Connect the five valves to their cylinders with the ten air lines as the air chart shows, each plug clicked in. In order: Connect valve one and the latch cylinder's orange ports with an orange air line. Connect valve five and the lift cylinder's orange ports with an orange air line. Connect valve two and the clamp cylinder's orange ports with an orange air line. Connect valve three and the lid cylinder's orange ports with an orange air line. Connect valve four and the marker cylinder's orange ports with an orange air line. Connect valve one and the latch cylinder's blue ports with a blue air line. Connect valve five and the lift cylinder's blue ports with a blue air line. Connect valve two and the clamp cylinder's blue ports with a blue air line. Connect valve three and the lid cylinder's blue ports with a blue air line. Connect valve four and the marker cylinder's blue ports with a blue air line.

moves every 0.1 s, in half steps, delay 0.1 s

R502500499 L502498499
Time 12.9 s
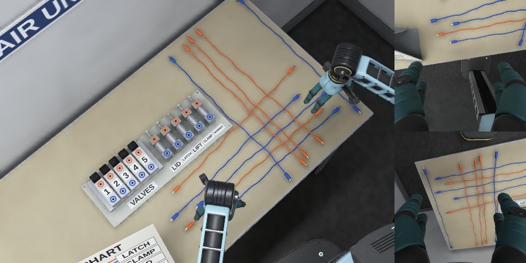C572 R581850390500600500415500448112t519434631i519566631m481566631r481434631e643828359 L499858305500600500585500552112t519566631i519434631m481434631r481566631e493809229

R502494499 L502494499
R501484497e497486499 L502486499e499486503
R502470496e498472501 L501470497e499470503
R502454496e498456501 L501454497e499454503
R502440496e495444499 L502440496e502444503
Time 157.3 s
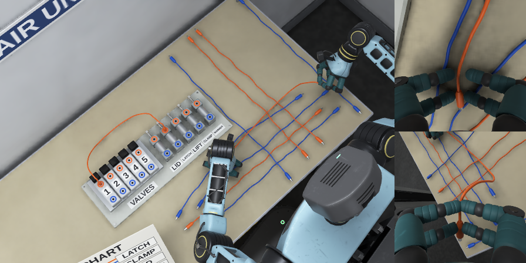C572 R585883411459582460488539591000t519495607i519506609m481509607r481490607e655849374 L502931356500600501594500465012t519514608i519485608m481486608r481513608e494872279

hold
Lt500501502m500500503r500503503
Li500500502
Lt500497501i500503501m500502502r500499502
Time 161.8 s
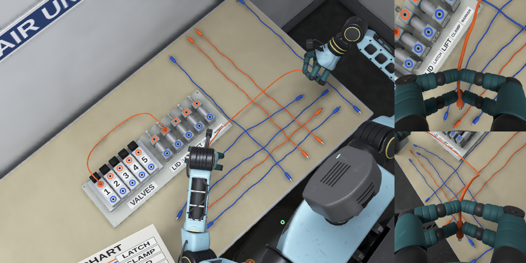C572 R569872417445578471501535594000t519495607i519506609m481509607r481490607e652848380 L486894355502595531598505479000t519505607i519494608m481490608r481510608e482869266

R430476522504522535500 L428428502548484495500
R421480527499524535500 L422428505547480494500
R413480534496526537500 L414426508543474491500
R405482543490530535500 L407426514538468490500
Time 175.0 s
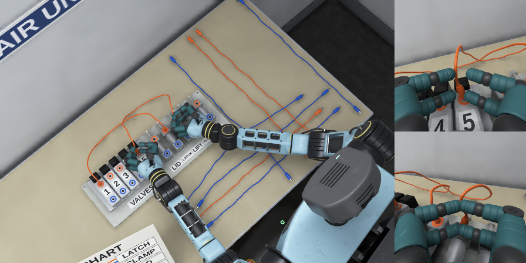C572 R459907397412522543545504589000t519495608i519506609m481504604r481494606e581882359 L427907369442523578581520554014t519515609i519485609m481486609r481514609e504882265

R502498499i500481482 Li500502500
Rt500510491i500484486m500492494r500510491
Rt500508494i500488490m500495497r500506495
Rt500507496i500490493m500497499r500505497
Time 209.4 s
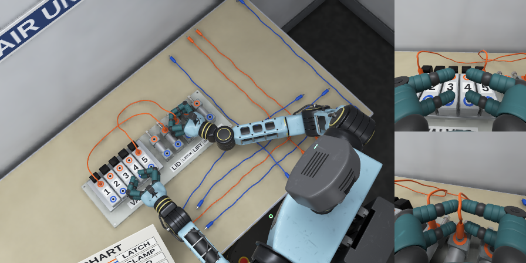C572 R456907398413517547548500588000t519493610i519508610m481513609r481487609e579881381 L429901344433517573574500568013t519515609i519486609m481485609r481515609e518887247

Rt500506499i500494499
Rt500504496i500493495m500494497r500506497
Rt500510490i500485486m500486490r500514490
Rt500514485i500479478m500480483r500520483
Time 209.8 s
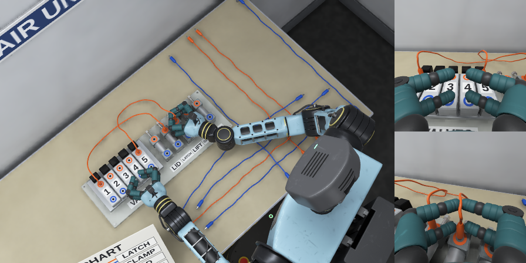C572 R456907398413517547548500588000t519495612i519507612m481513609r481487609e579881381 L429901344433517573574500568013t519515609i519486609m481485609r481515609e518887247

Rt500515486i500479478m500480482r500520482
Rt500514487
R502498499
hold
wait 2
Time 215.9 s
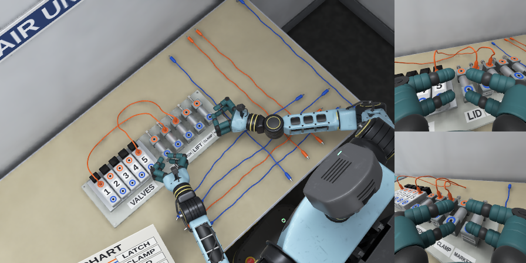C572 R493901396404516524527518595014t519485609i519515609m481515609r481485609e619875380 L454897357457528586590508543013t519515609i519486609m481485609r481515609e513885242

R529486497472438495500t500501500 L526480497474528503500
R533484497470440487500 L524480498471530503500
R540482498469444478500 L523480496471532503500
R546482496470452464500 L522480494470532504500
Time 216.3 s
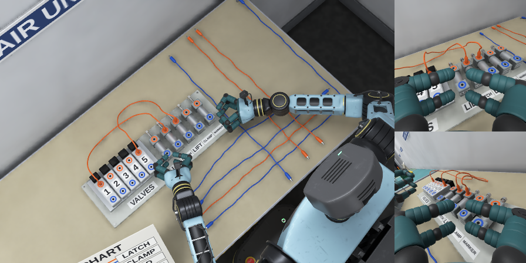C572 R496900394402519492498531595013t519486609i519515609m481514609r481485609e623869386 L458894357468539586595514529013t519515609i519486609m481485609r481515609e501880237

R551482496473462453500 L520480491470530504500
R555484496476472442500 L519482489470528504500
R559486498479482439500 L515484487471526503500
R561488497481488435500 L514486488472524504500
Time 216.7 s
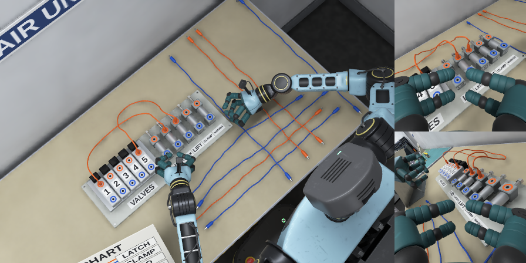C572 R505897393415539464486550586013t519486609i519515609m481514609r481485609e624855399 L462891356482554582598520508013t519515609i519486609m481485609r481515609e489874236

R560490496483492431500 L511486487474524503500
R559492494485496430500 L511488487472522504500
R559494494488498431500 L510490485472522504500
R560496496490500430500 L508490486473520506500
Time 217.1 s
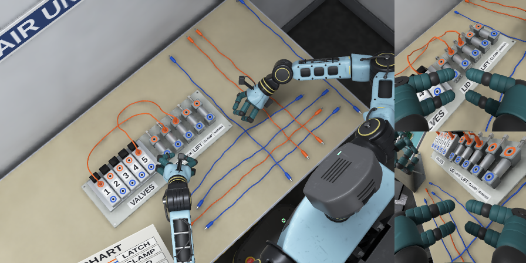C572 R515896392436563455503560580013t519486609i519515609m481514609r481485609e624843405 L464890354491566575597522492013t519515609i519486609m481485609r481515609e482868238

R563498494492500431500 L507492484473520506500
R566502490494500430500 L508492482471522505500
R571508487497500430500 L508494477469524506500
R578514483502500432500 L507496473463526508500
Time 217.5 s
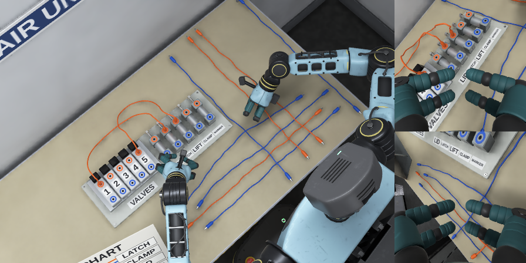C572 R524896391460578452524560577013t519486609i519515609m481514609r481485609e621839407 L465889352496575566595524479013t519515609i519486609m481485609r481515609e477865241

R589524479510500432500 L507498468457530509500
R600534473522500439500 L507502464452534509500
R609546469535502448500 L506506458449538511500
R621556470544504461500 L504514451446538510500
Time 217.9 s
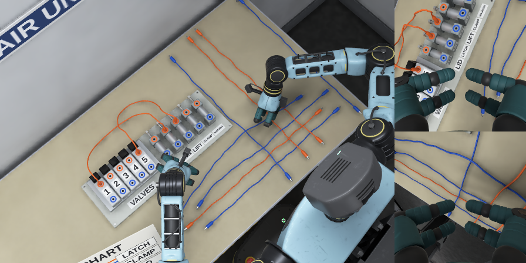C572 R541901387494590457545541579013t519486609i519515609m481514609r481485609e619838408 L467890346502589545588520456013t519515609i519486609m481485609r481515609e472860247

R631564471551510473500 L502522448446540510500
R643568480553522484500 L501532446448538509500
R649568486549532493500 L498542448451536507500
R639564494539538503500 L499552454462528506500
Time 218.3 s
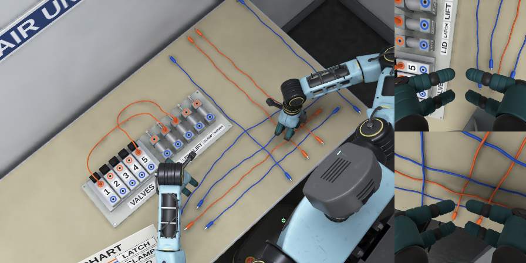C572 R563912384507598484556510582013t519486609i519515609m481514609r481485609e629835406 L467894337503599516574509434013t519515609i519486609m481485609r481515609e469857253

R619560498529536511500 L500556463474520503500
R585552500520526511500 L499552475
R552542498512516509500 L497544483494504501500
R524526498 L498530492
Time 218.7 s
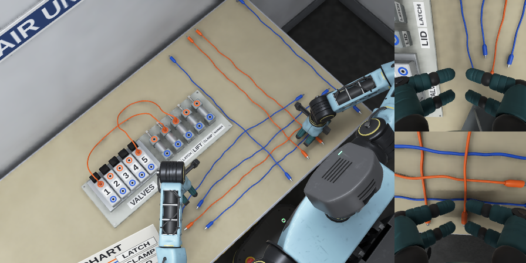C572 R580921384501600499570500572013t519486609i519515609m481514609r481485609e643826400 L467902332502600502567500426013t519515609i519486609m481485609r481515609e469857255

hold
hold
hold
hold
hold
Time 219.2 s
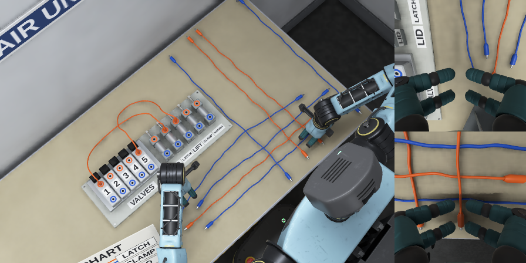C572 R583925384499600501572500569013t519486609i519515609m481514609r481485609e644825399 L466905331502600501567500425013t519515609i519486609m481485609r481515609e470858254

hold
hold
R499500498 L500498496
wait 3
R513502486
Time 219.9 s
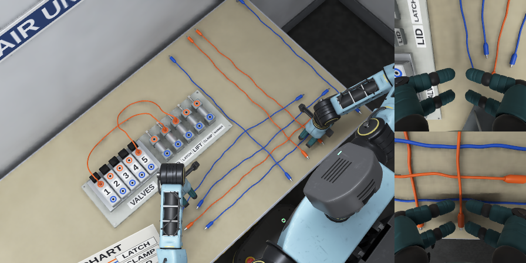C572 R583925384499600501572500569013t519486609i519515609m481514609r481485609e644826399 L466905331502600501567500425013t519515609i519486609m481485609r481515609e470857254

R524508474
R526514473500498500500
R520520479
R511522487
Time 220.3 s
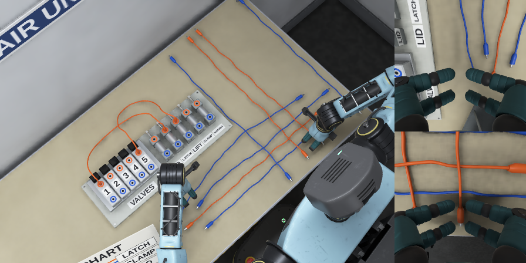C572 R586926381499600501572500570013t519486609i519515609m481514609r481485609e645825398 L466905331502600501567500425013t519515609i519486609m481485609r481515609e470857254

R505522493
R501516497
R498512501
R492508507
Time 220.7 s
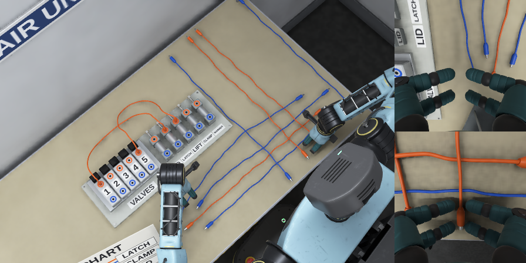C572 R587930380499600501571500570013t519486609i519515609m481514609r481485609e644827399 L466905331502600501567500425013t519515609i519486609m481485609r481515609e470857254

R486504512
R480500518
R478500522m500501500
R486504515
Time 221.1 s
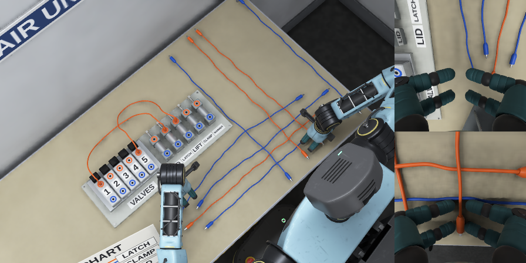C572 R585931383499600501571500570013t519486609i519515609m481514609r481485609e643828399 L466905331502600501567500425013t519515609i519486609m481485609r481515609e470857254

R495506507r500501500
R504508502
R506508503t500499500m500501501r500500501
L500500500
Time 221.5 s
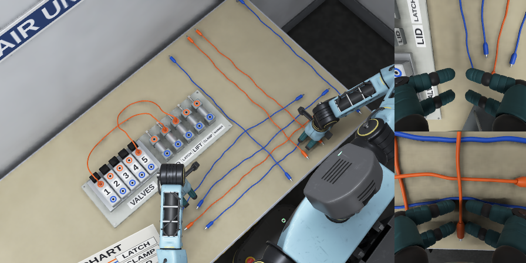C572 R583931384499600501571500570012t519486609i519514609m481514608r481486608e642829400 L466905330502600501567500425013t519515609i519486609m481485609r481515609e470857254

hold
Rm500502502r500500502
hold
Rt500499501i500501501
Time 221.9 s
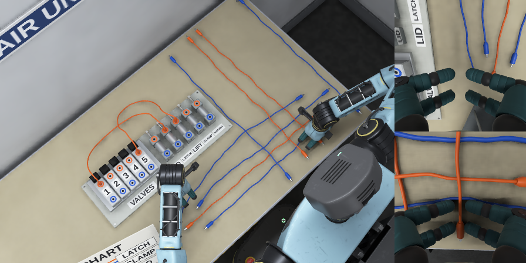C572 R583931384499600501571500570012t519485608i519514608m481514608r481486608e642829400 L466905330502600501567500425013t519515609i519486609m481485609r481515609e470857254

hold
Rt500504501i500496501m500497502r500504502
Rm500496501r500504501
Rt500505501i500495501m500496501r500504501
Rt500505500i500495500m500501500r500499500
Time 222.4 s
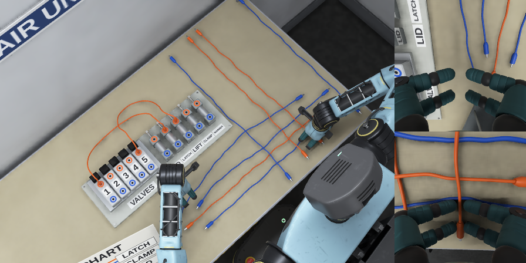C572 R583931384499600501571500570006t519489609i519511609m481512609r481488609e642829400 L466905331502600501567500425013t519515609i519486609m481485609r481515609e470857254

Rt500505500i500495500
Rt500505500i500495500
Rt500505500i500495500m500501501r500499501
Rt500501499i500498499m500498500r500502500
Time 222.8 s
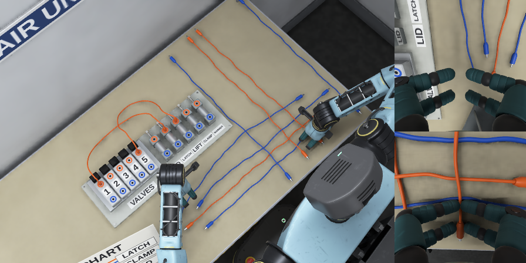C572 R583931384499600501571500570000t519493609i519508609m481513608r481487608e642829400 L466905331502600501567500425013t519515609i519486609m481485609r481515609e470857254

Rt500503497i500495496m500494497r500505497
Rt500505496i500492494m500491495r500508495
Rr500508496
R503504501i500492495
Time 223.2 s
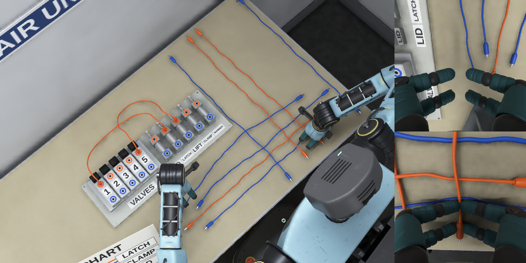C572 R584931384499600501571500570000t519493608i519508608m481511607r481488607e642829400 L466905331502600501567500425013t519515609i519486609m481485609r481515609e470857254

R503502501
R503498501
R503492501
R502486499
R502480499
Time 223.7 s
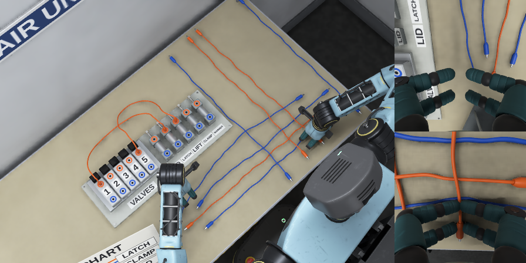C572 R584931385499600501571500570000t519493608i519507608m481511608r481489608e642829400 L466905331502600501567500425013t519515609i519486609m481485609r481515609e470858254

R502476496
R501474497
R501476497
R501480497
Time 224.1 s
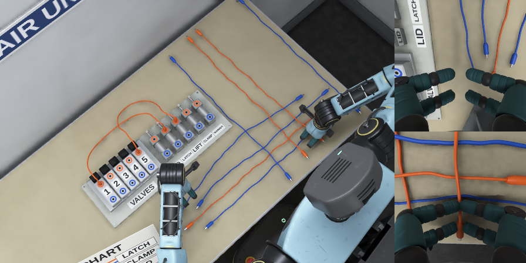C572 R584927385499600501571500570000t519493608i519507608m481511608r481489608e644826399 L466905331502600501567500425013t519515609i519486609m481485609r481515609e470857254

hold
hold
hold
hold
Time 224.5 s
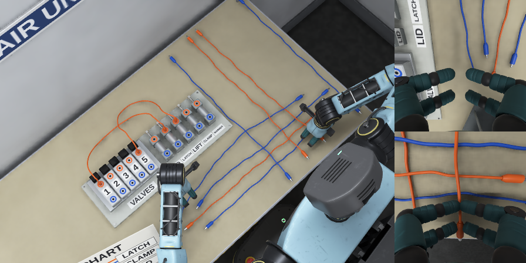C572 R584925385499600501571500570000t519493608i519507608m481511608r481489608e644825399 L466905331502600501567500425013t519515609i519486609m481485609r481515609e470857254

R505490497497500499500
R512478497493502500500
R522456494483504494500
R527434494477508488500
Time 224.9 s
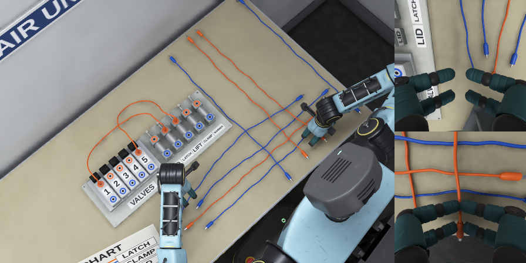C572 R585923385499600499572501570000t519493608i519507608m481511608r481489608e645823398 L466905331502600501567500425013t519515609i519486609m481485609r481515609e470857254

R520410495471516477500
R511394498467522471500
R499382498464528465500
R492376498464532465500
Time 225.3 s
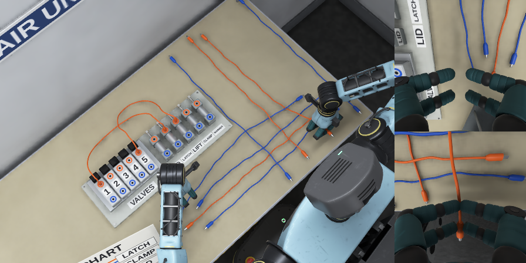C572 R588909384510598483578503562000t519493608i519507608m481511608r481489608e649816396 L466905331502600501567500425013t519515609i519486609m481485609r481515609e470857254

R487366498461534469500
R486358499462534474500e497506506
R487350498461528483500e500504500 Le496494500
R490348499463520491500
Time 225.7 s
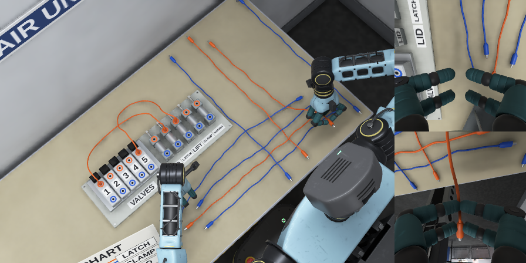C572 R586887384520590461589500546000t519494608i519506608m481511608r481489608e648815396 L466905331502600501567500425013t519515609i519486609m481485609r481515609e470857254

R494346501464510502500
R494344506467504514500
R493344508474498527500
R492344509480494537500
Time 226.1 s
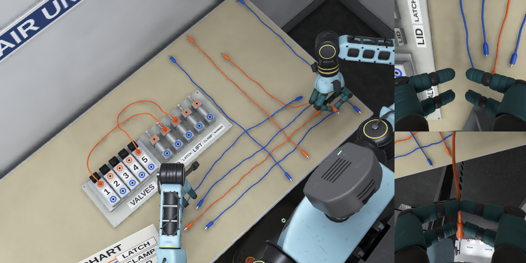C572 R585861384514581444591511539000t519494608i519507608m481511608r481489608e650814394 L466905331502600501567500425013t519515609i519486609m481485609r481515609e469857254

R487344510491492544500
R484348509503492549500
R482354505514494552500
R480362502521496553500t500504497
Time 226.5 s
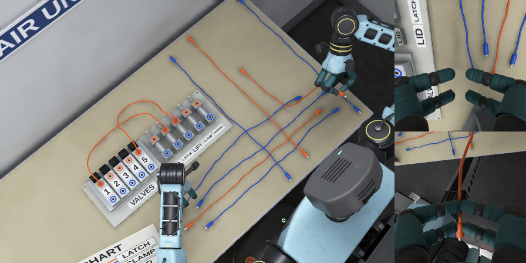C572 R583839386499581441585532541000t519494608i519507608m481511608r481489608e652812391 L466905331502600501567500425013t519515609i519486609m481485609r481515609e469857254

R482368497524498553500
R482372492526498554500e493506508
R484366488525498555500e483508519
R482360485523496556500
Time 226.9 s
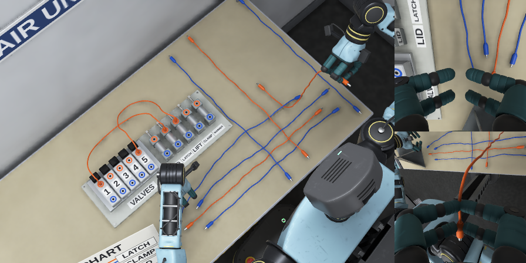C572 R578815387472584453570551550000t519494608i519506608m481511608r481489608e653813391 L466905331502600501567500425013t519515609i519486609m481485609r481515609e469857254

R477354481518494556500
R470358476517492557500
R458380467512490558500
R442410455508488558500
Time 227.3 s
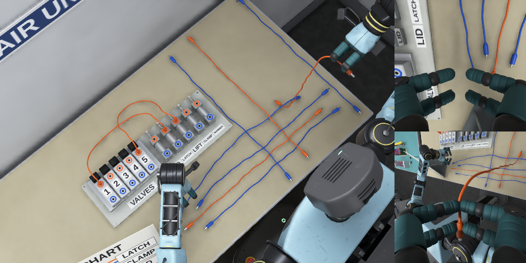C572 R574792385448577462550563559000t519494608i519506608m481511608r481489608e646813397 L466905331501600501567500425013t519515609i519486609m481485609r481515609e469856254

R416450442504486551500
R393480430499484542500
R375500427496480530500
R363508426496474521500
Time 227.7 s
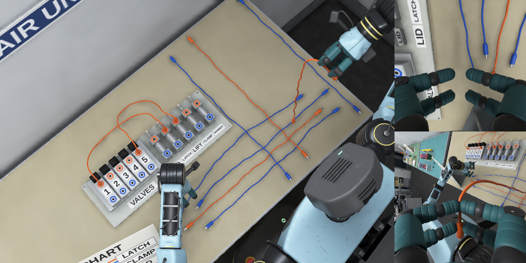C572 R560784376433562459528572564000t519494608i519506608m481511608r481489608e641812401 L466905331501600501567500425013t519515609i519486609m481485609r481515609e469856254

R359510427495468515500
R357512428496462509500
R359514431498456504500
R366516436498454501500
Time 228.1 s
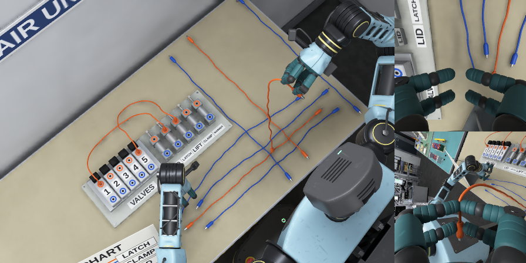C572 R537785365438557445511575565000t519494608i519506608m481511608r481489608e622812410 L466905331501600501567500425013t519515609i519486609m481485609r481515609e469856254

R387518447501454497500
R414518462502460496500
R448516477502468496500
R473512490502480496500
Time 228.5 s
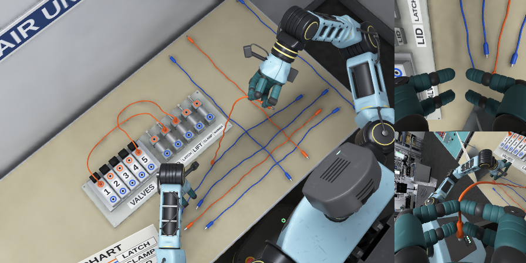C572 R520788357456558432495575567000t519494608i519506608m481511608r481489608e596811412 L466905331502600501567500425013t519515609i519486609m481485609r481515609e469856254

R491506496501488497500
hold
hold
R502500499501500502500
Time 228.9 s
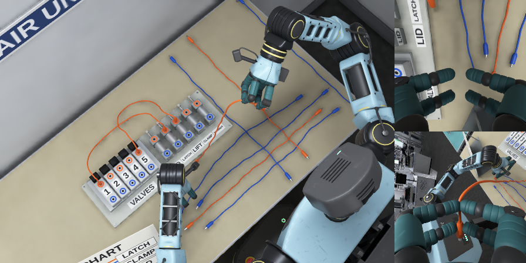C572 R517789356462559429492574566000t519494608i519506608m481511608r481489608e590811411 L466905331502600501567500425013t519515609i519486609m481485609r481515609e469856254

hold
hold
hold
hold
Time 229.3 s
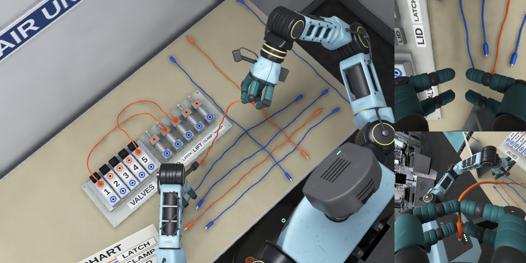C572 R517789356461559429491574567000t519494608i519506608m481511608r481489608e590811411 L466905331502600501567500425013t519515609i519486609m481485609r481515609e469856254

hold
hold
hold
hold
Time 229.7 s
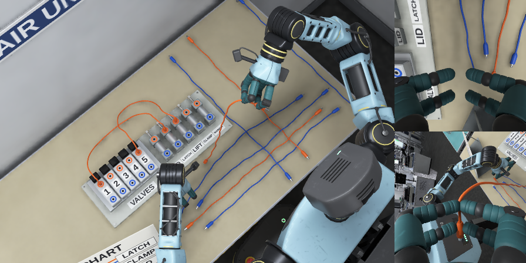C572 R517789356461559429491574567000t519494608i519506608m481511608r481489608e590811411 L466905331502600501567500425013t519515609i519486609m481485609r481515609e469856254

hold
hold
hold
hold
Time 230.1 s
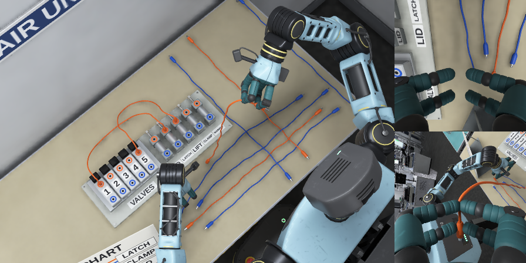C572 R517789356461559429491574567000t519494608i519506608m481511608r481489608e590811411 L466905331502600501567500425013t519515609i519486609m481485609r481515609e469856254

hold
hold
hold
hold
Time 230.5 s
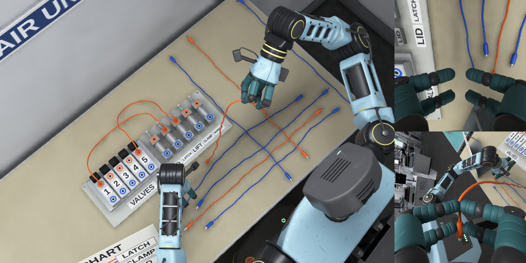C572 R517789356461559429491574567000t519494608i519506608m481511608r481489608e590811411 L466905331502600501567500425013t519515609i519486609m481485609r481515609e469856254

hold
hold
hold
hold
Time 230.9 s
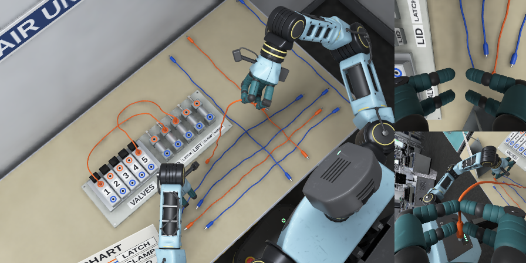C572 R517789356461559429491574567000t519494608i519506608m481511608r481489608e590811411 L466905331502600501567500425013t519515609i519486609m481485609r481515609e469856254

hold
hold
hold
hold
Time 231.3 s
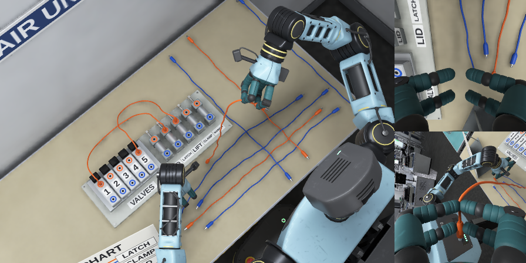C572 R517789356461559429491574567000t519494608i519506608m481511608r481489608e590811411 L466905331502600501567500425013t519515609i519486609m481485609r481515609e469856254

hold
hold
hold
hold
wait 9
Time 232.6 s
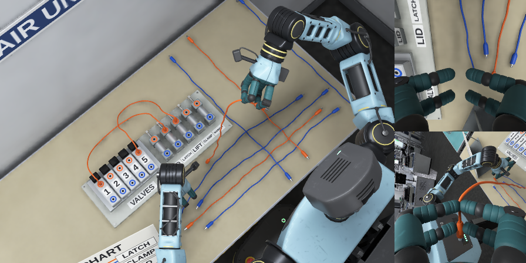C572 R517789356461559429491574567000t519494608i519506608m481511608r481489608e590811411 L466905331502600501567500425013t519515609i519486609m481485609r481515609e469856254

hold
hold
hold
R506492494
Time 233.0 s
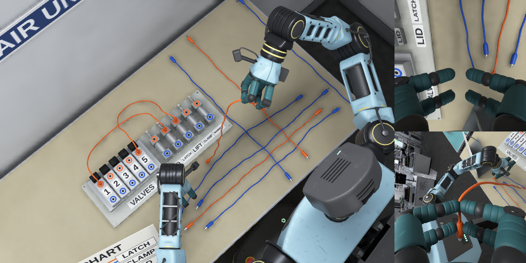C572 R517789356461559429491574567000t519494608i519506608m481511608r481489608e590811411 L466905331502600501567500425013t519515609i519486609m481485609r481515609e469856254

R508484491
R514482488
R514484485
R516490484
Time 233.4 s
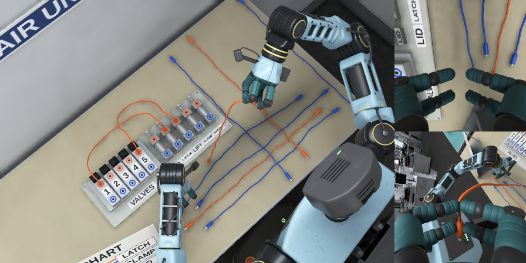C572 R518788355461559429491574567000t519494608i519506608m481511608r481489608e590810411 L466905331502600501567500425013t519515609i519486609m481485609r481515609e469856254

R518494483
R519496485e514492501
R518498483e513498502
R518500483e513498502
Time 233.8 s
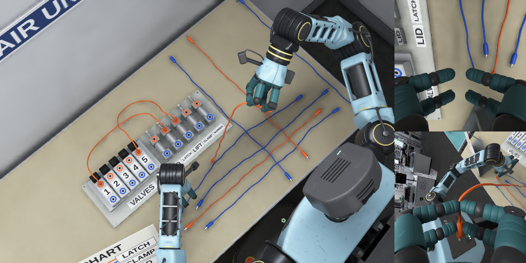C572 R520787353461559429491574567000t519494608i519506608m481511608r481489608e591809411 L466905331502600501567500425013t519515609i519486609m481485609r481515609e469857254

R518504483e508504502
R518508483
R516512484
R515514487
